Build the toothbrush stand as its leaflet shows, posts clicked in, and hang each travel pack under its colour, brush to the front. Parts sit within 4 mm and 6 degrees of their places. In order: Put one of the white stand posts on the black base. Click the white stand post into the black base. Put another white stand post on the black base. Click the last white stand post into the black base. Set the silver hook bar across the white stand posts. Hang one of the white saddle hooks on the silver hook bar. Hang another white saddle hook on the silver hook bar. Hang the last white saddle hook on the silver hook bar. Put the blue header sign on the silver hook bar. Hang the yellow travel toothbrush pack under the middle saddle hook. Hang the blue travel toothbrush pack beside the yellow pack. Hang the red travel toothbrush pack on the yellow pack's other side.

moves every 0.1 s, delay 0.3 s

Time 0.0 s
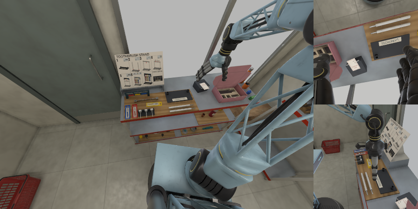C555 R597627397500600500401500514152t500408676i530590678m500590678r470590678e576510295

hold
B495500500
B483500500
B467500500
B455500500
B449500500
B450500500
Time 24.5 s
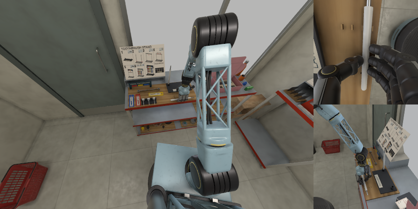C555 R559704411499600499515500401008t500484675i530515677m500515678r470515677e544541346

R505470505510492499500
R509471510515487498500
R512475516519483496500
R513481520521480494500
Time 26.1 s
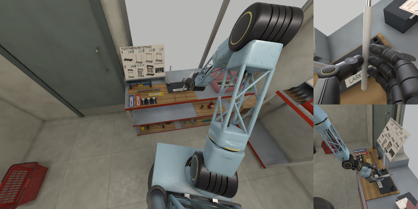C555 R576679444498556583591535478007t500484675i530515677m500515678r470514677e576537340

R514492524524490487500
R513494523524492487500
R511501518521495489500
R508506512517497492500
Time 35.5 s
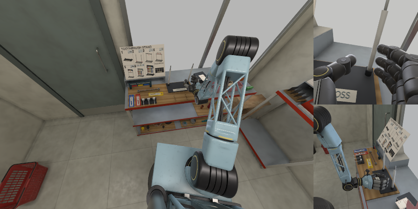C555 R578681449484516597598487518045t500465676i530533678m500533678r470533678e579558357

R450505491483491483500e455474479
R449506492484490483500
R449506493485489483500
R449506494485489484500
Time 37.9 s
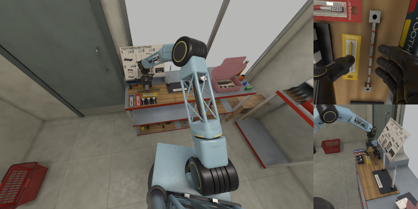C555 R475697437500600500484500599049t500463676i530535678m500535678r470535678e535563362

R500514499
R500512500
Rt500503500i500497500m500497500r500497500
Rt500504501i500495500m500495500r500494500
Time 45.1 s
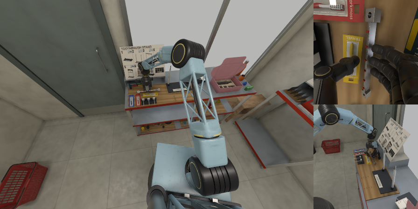C555 R475701436501600496484504599018t500475674i530520677m500516677r470522677e534567364

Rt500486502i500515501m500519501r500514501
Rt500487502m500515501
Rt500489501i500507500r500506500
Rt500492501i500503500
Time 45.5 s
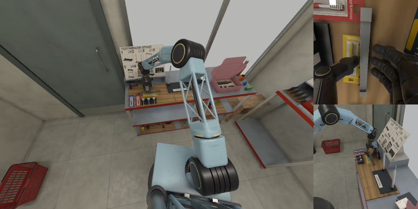C555 R475701436501600497484503599033t500470675i530528678m500527678r470529678e534567363

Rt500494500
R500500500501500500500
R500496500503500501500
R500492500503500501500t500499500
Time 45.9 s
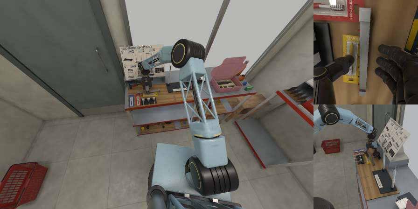C555 R475701436501600496484504599051t500461676i530535678m500534678r470535678e534567364

R501487500t500502500
R500486501t500504500
R500491500
hold
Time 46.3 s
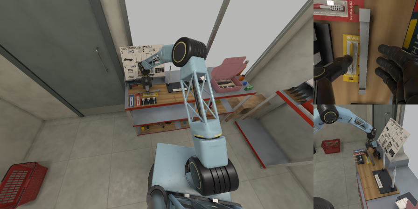C555 R475698436500600499484501599053t500459676i530535678m500535678r470535678e534564362

hold
hold
R490501497t500502500i500497500m500497500r500498500
R479503494t500505500i500495500m500495500r500495500
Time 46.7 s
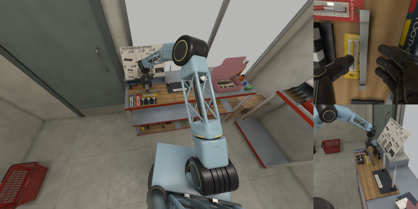C555 R475695436500600500484500599049t500462676i530535678m500535678r470535678e535562361

R472504492t500505500i500495500m500495500
R474505492500499500500t500505500i500496500m500496500r500496500
R481509494i500498500r500499500
R489513497t500507498i500496499m500496499r500496499
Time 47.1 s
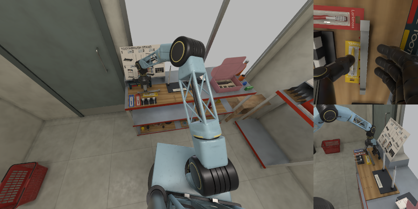C555 R469696434500600499484501599044t500464676i530532678m500531678r470532678e532563361

R498513499t500501500i500499500m500499500r500499500
R506510500t500501500
R514506501m500501500
R519502503
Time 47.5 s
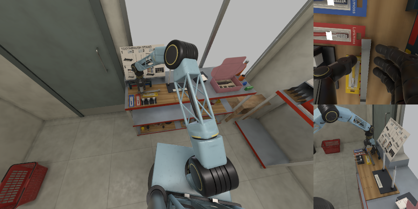C555 R462701432500600499483501599034t500470675i530528678m500528678r470528678e526566361

R521499503
R521499502e515496501
R521500502e515497501
R521500503e513497501
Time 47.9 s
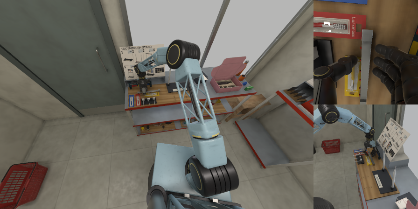C555 R469703433500600499483500599035t500470676i530528678m500528678r470528678e530566362

R521500503e513496500
R519499503t500501500i500498500m500499500r500499500e511496500
R513497502i500499500e508496499
R505494501t500507498i500496499m500497499r500496499e504496498
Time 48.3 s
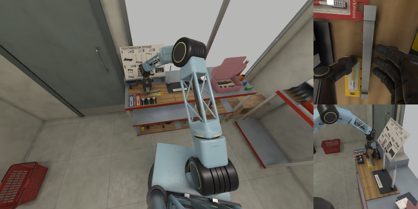C555 R477703434499600499483500599035t500470676i530528678m500528678r470528678e535565362

R496490500501499499500t500513496i500493498m500493498r500493498e499496497
R492488500t500515495i500492498m500492498r500492498e496495496
R494492500t500497502i500502501m500502501r500502501
Ri500504502m500503502r500503502
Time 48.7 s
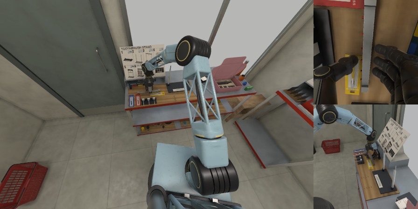C555 R481700435500600500483500598027t500475674i530525677m500525677r470525677e538562362

hold
hold
R499505500
R500511500
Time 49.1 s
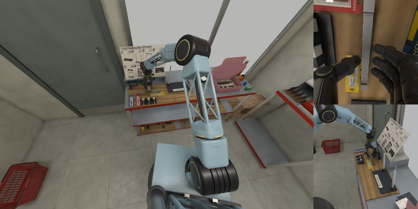C555 R479698435500600500482500598027t500475675i530525678m500525678r470525678e537562361

R500514500
R500512500
R500507500
hold
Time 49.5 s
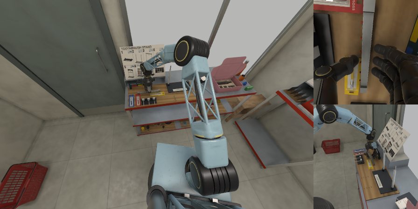C555 R479701435500600500482500598030t500473676i530525678m500525678r470525678e537563362

hold
R501502500500501501500t500503500i500496500m500496500r500496500
Rt500505500i500494500m500495500r500495500
Rm500495500r500494500
Rt500505500i500494500m500494500r500494500
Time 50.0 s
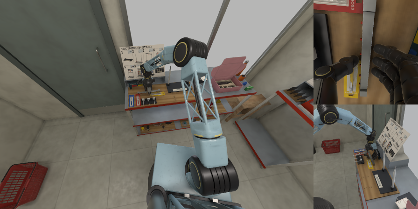C555 R479703435500600500482500598030t500473676i530525678m500525678r470525678e536565363

Rt500505500i500494500m500495500r500494500
Rt500505500i500494500m500494500r500494500
Rt500501500i500494500m500494500r500500499
Rt500503499i500498499m500498499r500498499
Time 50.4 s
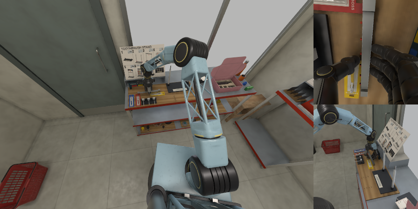C555 R479703435500600499483500599021t500476676i530520679m500520678r470520678e536565363

Rt500507497i500497498m500497498r500496498
Rt500512495i500495497m500496497r500493498
Rt500513496m500495498
Rt500512496i500494498
hold
Rm500494498
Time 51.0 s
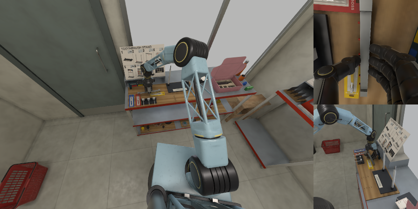C555 R479703435500600500483500599016t500478675i530516678m500516678r470517678e536565363

hold
R500499500
R500493500
R500488500
R501485500
R501488500
hold
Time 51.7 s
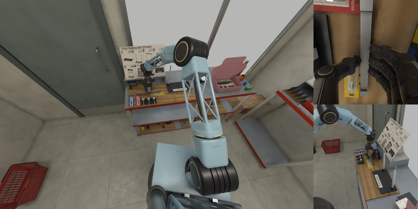C555 R479701435500600500483500599015t500478675i530516678m500516678r470517678e537563362

hold
hold
hold
R503490500504507501500
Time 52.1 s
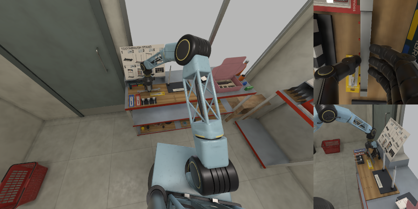C555 R479698435500600500483500599015t500478675i530516678m500516678r470517678e537561361

R507480499508516504500
R514474497512524507500
R521474498514529510500
R524474498514532513500
R526474498513532515500
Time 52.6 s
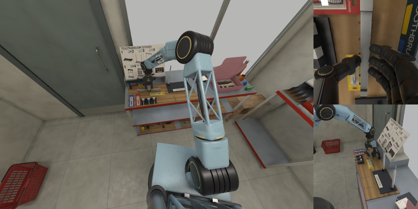C555 R481693435496600509499491600015t500478675i530516678m500516678r470517678e538551354

R527474499513531517500
R527475500512531518500
R528474500511530520500
R529474501510529521500
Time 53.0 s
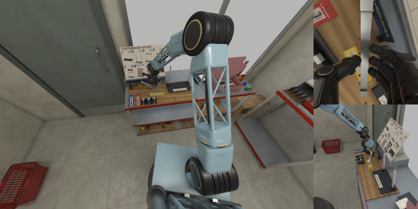C555 R491682435486593533548477585015t500478675i530516678m500516678r470517678e539534338

R530475502509528522500
R529475502509527523500e518486483
R530475503509526524500e521489486
R530475504509525525500
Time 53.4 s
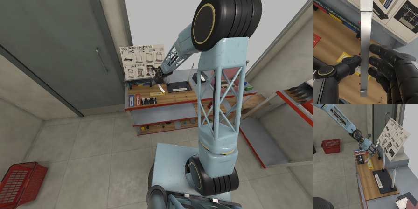C555 R502672435480583553582485555015t500478675i530516678m500516678r470517678e541526329

R530476506508522525500
R528478506508520524500
R527478507508518525500
R527478508508517526500
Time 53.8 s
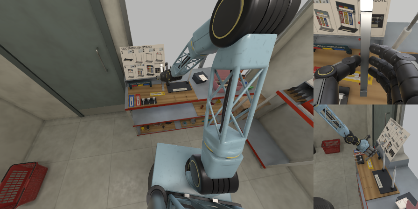C555 R515660437478566572597514517015t500478675i530516678m500516678r470517678e551521323

R530478510508517527500e529503501
R531478512509516529500e529506503
R532479514510514530500e533510507
R534481517510512530500
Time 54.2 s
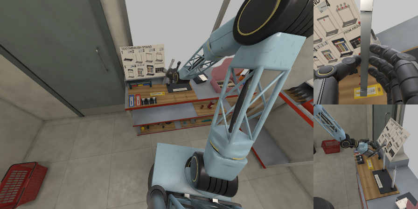C555 R527650441478549585586550493015t500478675i530516678m500516678r470517678e565521321

R534483519510510531500
R534487522511509532500
R533495523511506530500
R530505523511503527500
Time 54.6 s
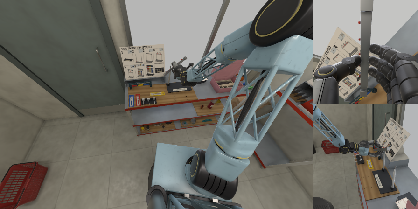C555 R541640447481528594553583486015t500478675i530516678m500516678r470517678e578524323

R522513518509501521500
R512517511505500512500e537539518
R504513504503500505500e528528510
R502506501
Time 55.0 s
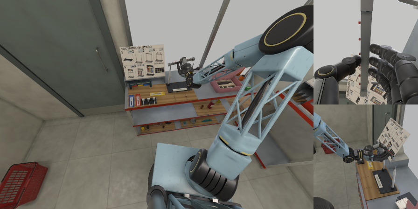C555 R555636457484506598510599496015t500478675i530516678m500516678r470517678e599538332

hold
hold
hold
R500501499499499500500
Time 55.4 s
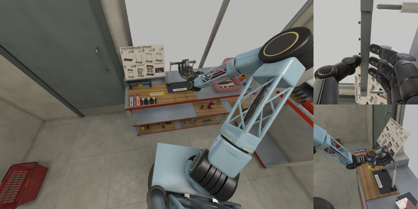C555 R559641460484498599498600501015t500478675i530516678m500516678r470517678e610549337

R498502499497499500500e505501497
R498503499497499500500e509503496
R499504499e510506498
R500504500e511509500
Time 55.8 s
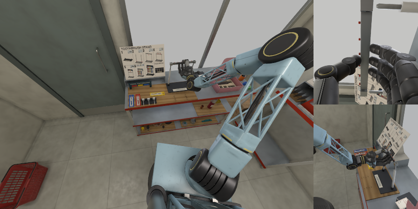C555 R558642460483499599498600500015t500478675i530516678m500516678r470517678e611549336

R500504500e512510500
R500504500e511510500
R500505499e509509501
R499505500e508508502
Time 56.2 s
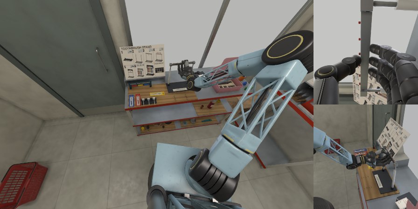C555 R558643460482502598498600498015t500478675i530516678m500516678r470517678e614552336

R500506500e508508502
R500506500e506508502
R500505499e504506502
R500505499
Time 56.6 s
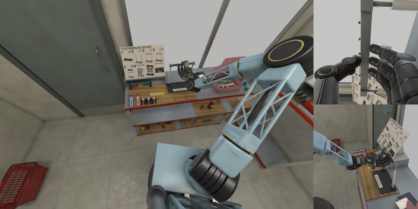C555 R558645460482501598498600498015t500478675i530516678m500516678r470517678e618556336

R500506500
R499506500
R500505500
R500505499
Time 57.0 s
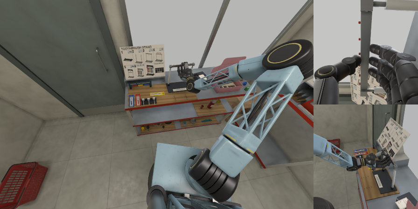C555 R558648460482501598498600498015t500478675i530516678m500516678r470517678e620559337

R499505499
R499505500
R500506500
R500505500
